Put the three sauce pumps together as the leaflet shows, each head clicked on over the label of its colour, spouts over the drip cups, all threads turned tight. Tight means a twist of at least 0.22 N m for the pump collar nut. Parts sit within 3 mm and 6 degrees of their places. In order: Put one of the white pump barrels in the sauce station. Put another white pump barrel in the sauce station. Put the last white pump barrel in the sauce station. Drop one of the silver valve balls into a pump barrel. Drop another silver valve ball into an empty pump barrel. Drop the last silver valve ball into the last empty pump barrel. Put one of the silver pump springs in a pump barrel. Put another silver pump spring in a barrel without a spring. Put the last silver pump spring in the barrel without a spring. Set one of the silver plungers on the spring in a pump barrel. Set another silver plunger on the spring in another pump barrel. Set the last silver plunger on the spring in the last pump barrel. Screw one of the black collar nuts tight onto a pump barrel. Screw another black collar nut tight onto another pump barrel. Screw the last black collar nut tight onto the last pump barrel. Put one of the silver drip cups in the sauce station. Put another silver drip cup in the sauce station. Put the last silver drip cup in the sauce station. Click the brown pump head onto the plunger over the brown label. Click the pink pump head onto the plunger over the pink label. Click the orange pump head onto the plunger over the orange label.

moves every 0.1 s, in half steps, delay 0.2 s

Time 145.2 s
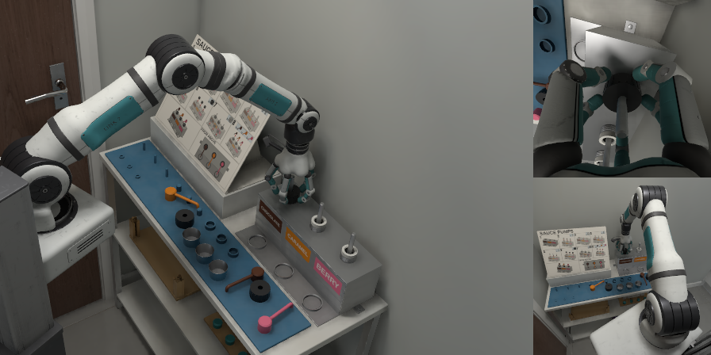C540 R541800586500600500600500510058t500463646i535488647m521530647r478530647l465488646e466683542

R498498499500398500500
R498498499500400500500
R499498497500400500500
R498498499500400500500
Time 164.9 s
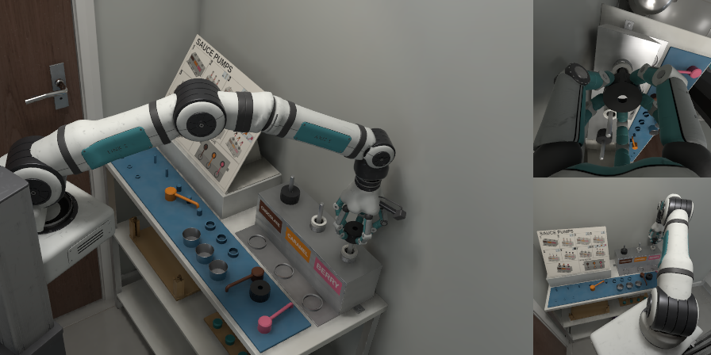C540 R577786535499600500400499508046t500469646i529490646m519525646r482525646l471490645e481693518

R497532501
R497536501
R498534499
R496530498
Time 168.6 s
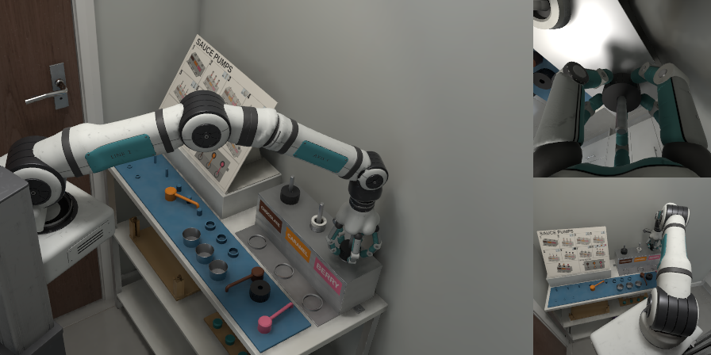C540 R577800535500600500556500417053t500465646i532489646m520528646r479528646l467489646e483699519

R498496499501458498500i502500500r499501500
R496496498500420500500t500499500m500501500l499500500
R496498498500402500500r500501500
R498498499500400500500t500499500i501500500
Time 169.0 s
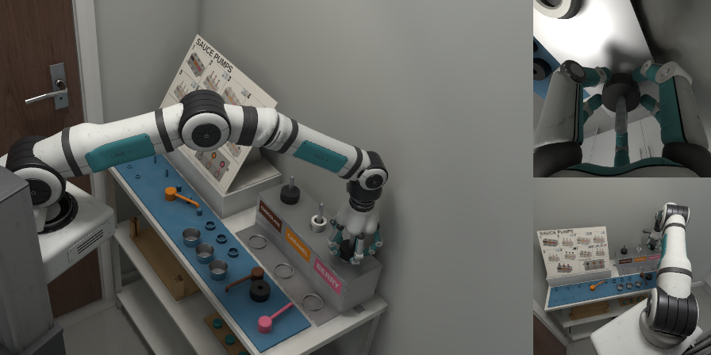C540 R577799535500600500579500439056t500464646i534489646m521529646r478529646l466488646e483699519

R498498499500400500500l499500500
R497498501500400500500m501501500
R497496501500400500500m501501500
R497496501500400500500m501501501r500500501
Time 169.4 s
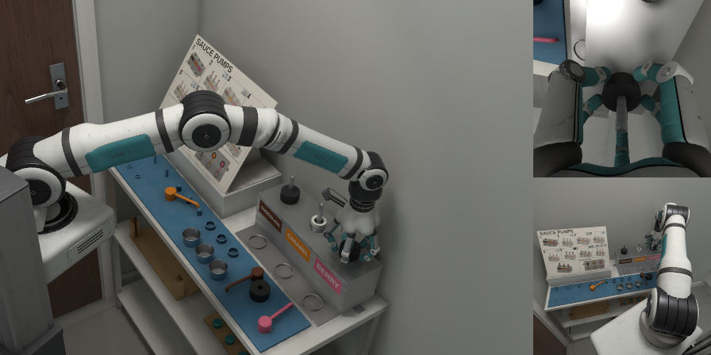C540 R577799535500600500598500520058t500463646i535489646m521530646r478530646l465488646e483699518

R496498498500400500500
R496498498500400500500
R498496499498398499500
R498496499501398498500
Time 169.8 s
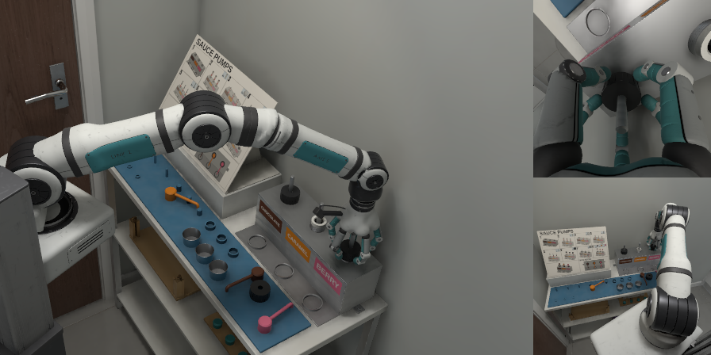C540 R577799535499600500564500577059t500463646i535489646m522531647r478530647l465488646e483699518

R498498499501400498500
R496498498500400500500
R496498500500400500500
R497498501500400500500
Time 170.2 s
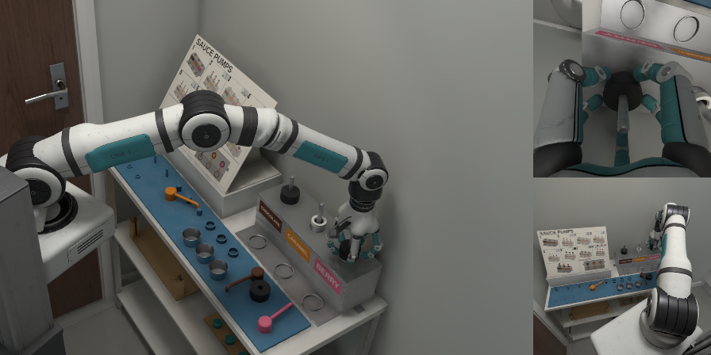C540 R577799535500600500492500600059t500463646i535489646m522531647r478530647l465488646e483699518

R498496499498400499500
R498496499500400500500
R498496499501400498500t500502500i499500500m499498500r502498500l501501500
R497498501501400498500t500505500i496501500m497495500r503495500l503502500
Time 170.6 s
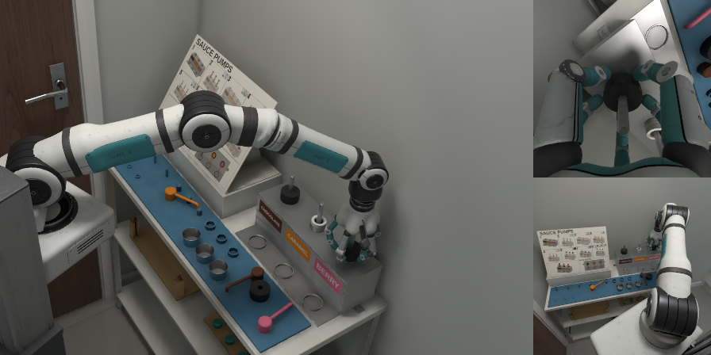C540 R577799535499600500419500559059t500463646i535489646m522531647r478530647l465488646e484699518

R496498500500406500500
R496498498500442500500t500505500i496501500m497496499r503496499l504501500
R496496498500488500500i496501500m499499499l504501500
R496496498500540500500t500501500i499500500m499498499l500499500
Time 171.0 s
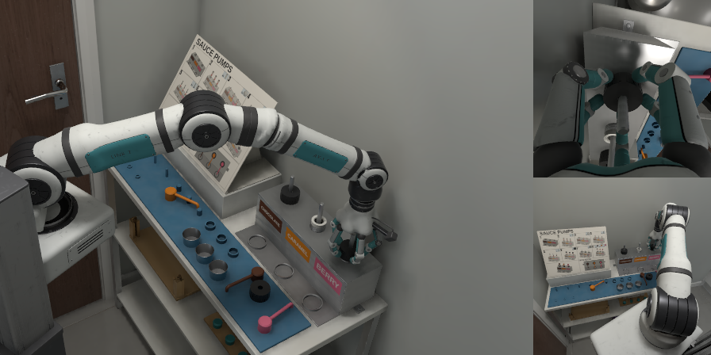C540 R577799535500600500400500509050t500468647i532490646m520527647r480526647l468490646e483699518

R498498499500582500500t500504498i495502498m496494497r505494497l504501498
R498498499500598500500t500508497i490504496m492490496r508490496l509503497
R496498498500600500500t500510496i487505494m490488494r509487494l512504495
R496496498500600500500
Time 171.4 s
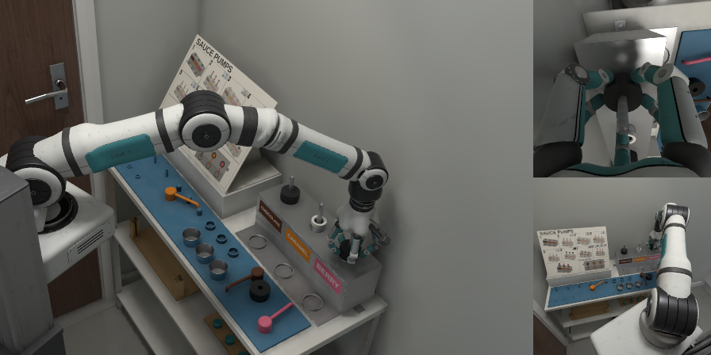C540 R577800535500600500417500556048t500468646i531489646m519526646r481525646l470490645e483699518

R498496499500600500500i488505495m491489495l510504496
R497496501500602500500m492489495
R497496501500602500500
R497496501500600500500
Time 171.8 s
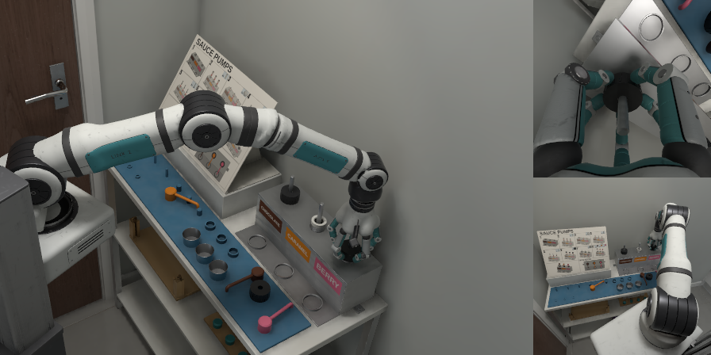C540 R577800535500600500479500598047t500469646i530490646m519526646r481525646l471490645e483699518

R497496501500600500500
R497496501500600500500
R497496501500600500500
R497496501500600500500
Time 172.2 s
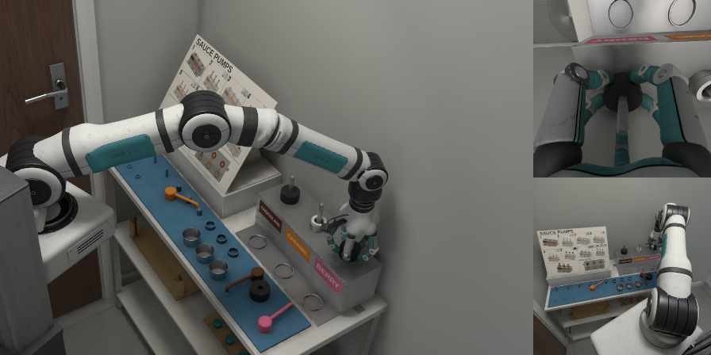C540 R577800535500600500561500579047t500468646i530489646m519525646r481524646l471490645e483699518

R497496501500600500500
R497496501500600500500
R497496501501602498500
R497496501501602498500i489506495
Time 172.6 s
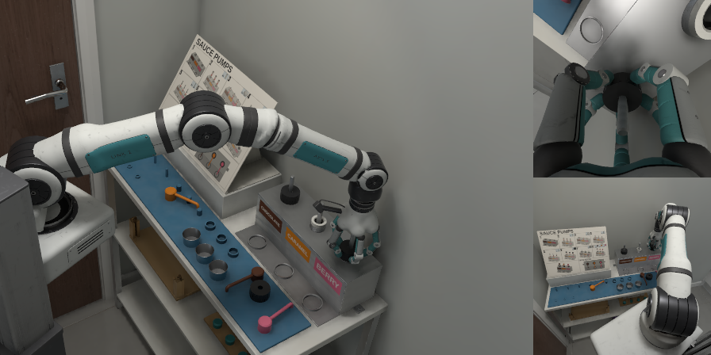C540 R577800535500600500599500515047t500468646i530489646m518526646r481524646l471490645e483699519

R497496501502600501500
R497496501502600501500t500507497i492504497m495493497r506492496l507503497
R499496502500600500500t500502499i498501499m499498499r502498499l502501499
R499496502501594498500t500499500i500499500m501500500r500501500l499500500
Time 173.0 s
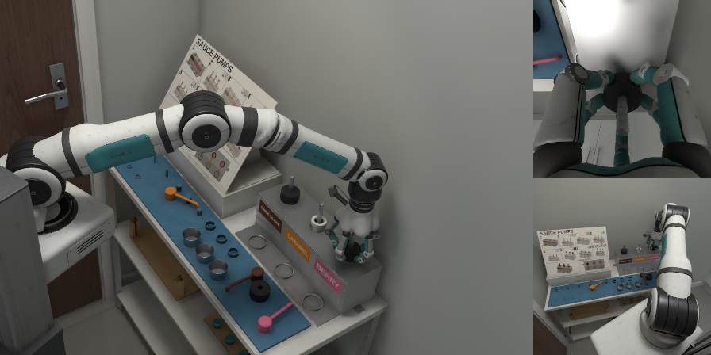C540 R577800535499600500581500442047t500468646i530490646m518526646r481525647l471490646e483699518

R497496501501558498500i501499500m501500500
R498496499500520500500t500499500m501500500r500500499
Rt500499500i502500500m500501500r499500500l500499500
Rt500496500i504499500m502503500r498502500l498498500
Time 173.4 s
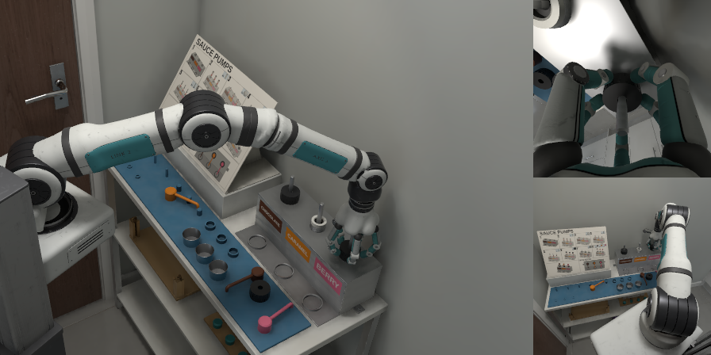C540 R577800535500600500556500417050t500467646i531489646m520527646r480527647l468490646e483699519

R497496501501492498500i503499500r498502500l497498500
R497498501501456498500i501500500m501502500
R496498498500420500500r499502500
R496498498500404500500i501500500m500501500l499500500
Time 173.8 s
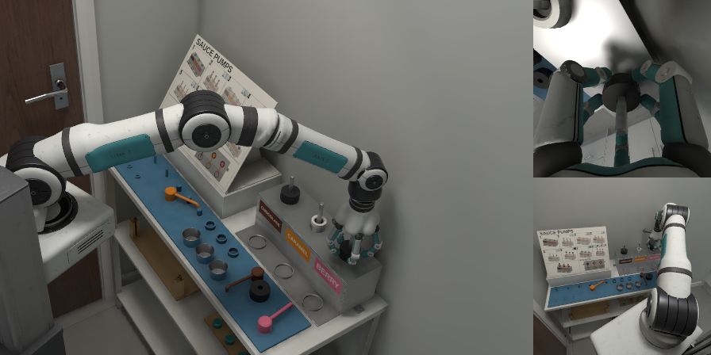C540 R577800535500600500567500426056t500463646i534488646m521529646r478528647l466488646e483699519

R498498499500400500500m501501500
R498498499500400500500r500501500
R496498498500400500500i501500501l499500501
R496496498500398500500
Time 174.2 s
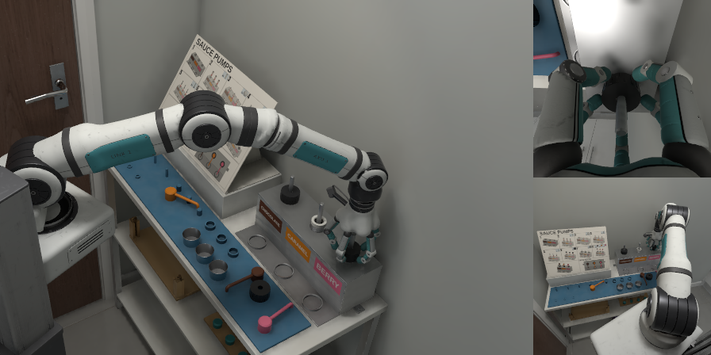C540 R577800535500600500600500501058t500463646i535488646m521530646r478530647l465488646e483699518

R497496501498398499500
R497498501498400499500
R496498498500400500500
R496496498500400500500
